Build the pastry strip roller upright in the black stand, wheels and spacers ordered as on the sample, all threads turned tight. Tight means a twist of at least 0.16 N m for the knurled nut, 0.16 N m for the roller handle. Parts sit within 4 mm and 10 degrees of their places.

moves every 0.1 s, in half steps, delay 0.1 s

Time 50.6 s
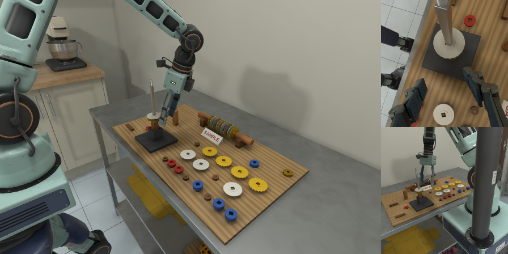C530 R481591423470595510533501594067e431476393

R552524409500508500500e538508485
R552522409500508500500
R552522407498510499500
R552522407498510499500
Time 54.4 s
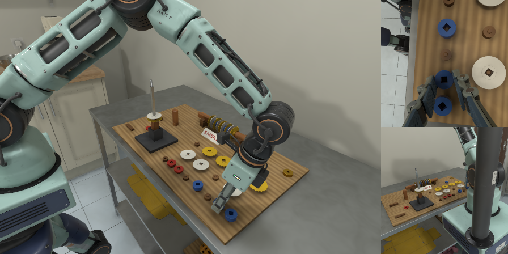C530 R522616351474595517556500583030e475499371

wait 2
R500488500
R499474504e490490509
R489462517
R478452534500502500500
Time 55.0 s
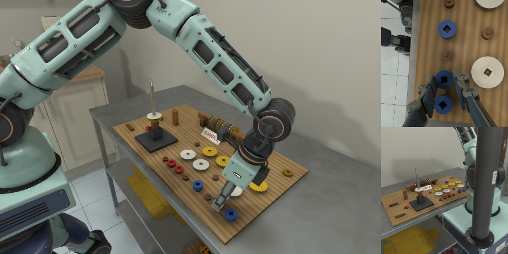C530 R521613352474595517556500583030e472496372

R467446551
R457442565499502502500
R455442570499502502500
R455442570501502503500
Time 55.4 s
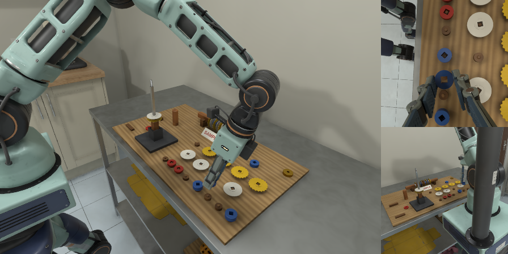C530 R515602362475595517557500582030e463488376

R453440569501502503500
R452440571
R454440572500504500500
R455442568
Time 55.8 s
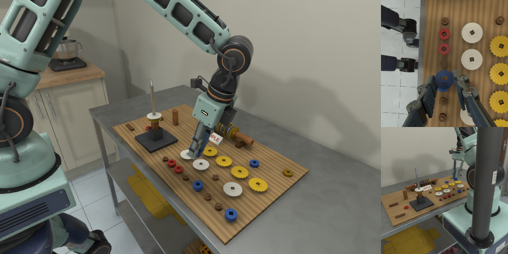C530 R503588380475595517559501581030e444475379

R455442570501502503500e439470497
R455442570501502503500e444474495
R455442570501504503500e444474488
R455442570
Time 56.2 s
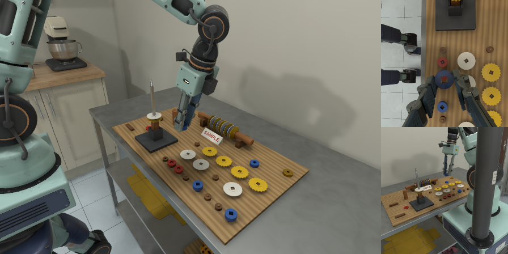C530 R493574395475595518561501580030e430468377

R454440572502502501500
R455442570502502501500
R455440570502502501500
R454442572500502500500
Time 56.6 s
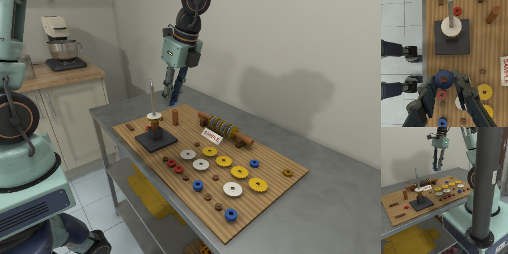C530 R483562411476595519562500578030e420464372

R454444572500504500500
R452452571
R455472568501502503500
R460496562501502503500
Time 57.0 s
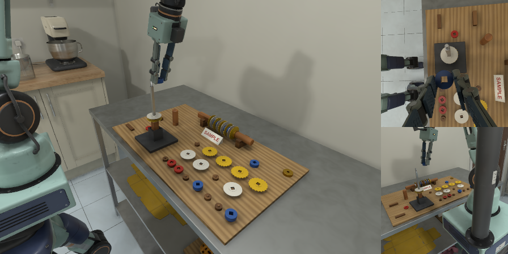C530 R473550426476595519564501577030e416463370

R470508548
R483510527
R491506512
hold
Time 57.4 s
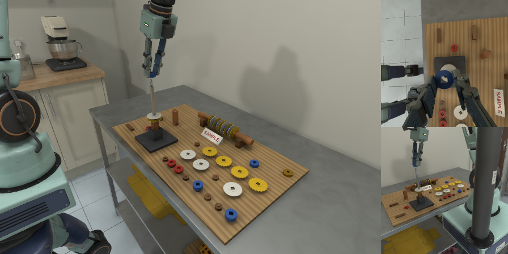C530 R468551435476595519564501577030e415463372

hold
hold
R500510500501504498500
R500522500501506498500
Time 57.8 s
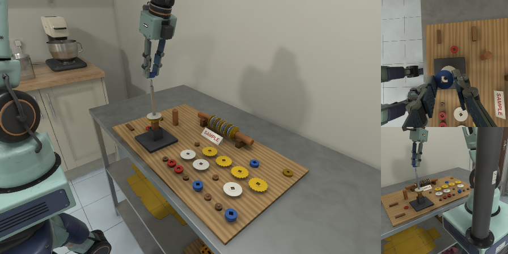C530 R467552435476595520565501576030e415463372

R500528500
R500532500
R500534500
R501538498
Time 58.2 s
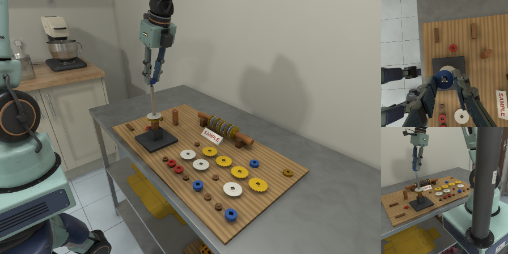C530 R467559435477595520566500575030e415464373

R500548500
R500564500
R500576500e507514535
R500582500
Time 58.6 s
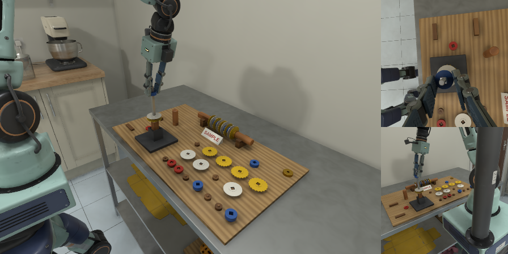C530 R467570435476595520566500575030e417465377

R500578500
R501568498
R500548500
R500530500
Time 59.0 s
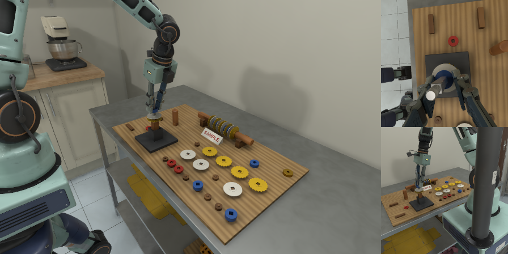C530 R467586435476595520566500575030e420469385

R500512500
R498504499501500498511
hold
R500500500500500500500
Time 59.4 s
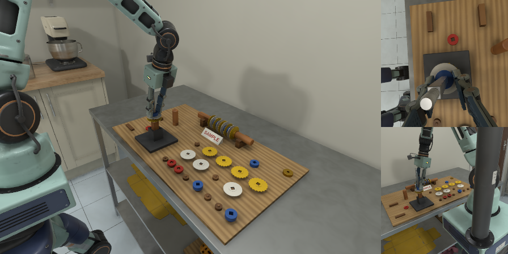C530 R467589435477595521566499575041e421470386

hold
hold
hold
R503490499
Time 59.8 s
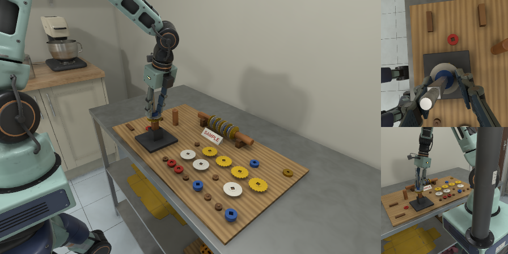C530 R467589435477595521566500575041e421470387

R507482494
R523484481
R541492467
R560510464497500497500
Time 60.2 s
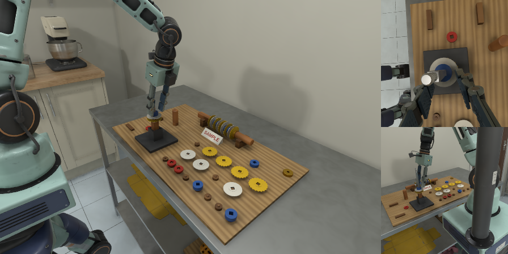C530 R472586431477595521566500575041e422469385

R572526466492500493526
R578540471489500489500
R585546471488498487500
R585546471488498487500e537540543
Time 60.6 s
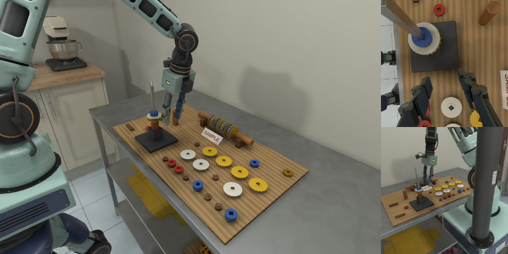C530 R487592425483597515566500575054e428474390

R587546470489500485500e537542541
R585546471489500485500
R585546471488498487500
R577542475490498487500
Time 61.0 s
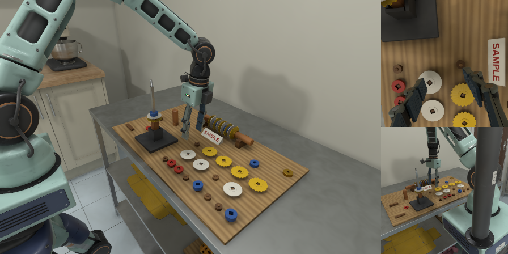C530 R508604417493600505565501576067e440486400

R566538479492500488500
R548526483493500491500
R530516490496500494500
R513506494
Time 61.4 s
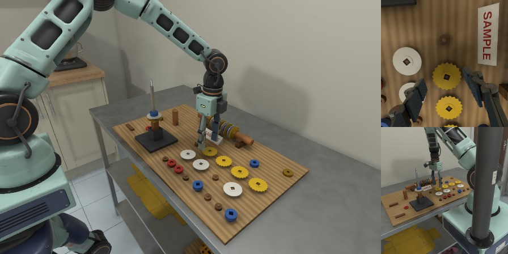C530 R519610414499600500565501576067e446492403

R503502499
hold
hold
R500506500
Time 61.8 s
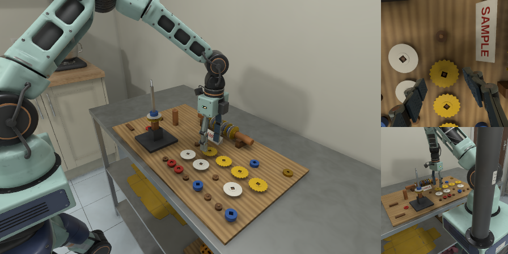C530 R519610414499600500565501576067e446492403

R500516500
R500526500500498500500
R500530500
R498526499
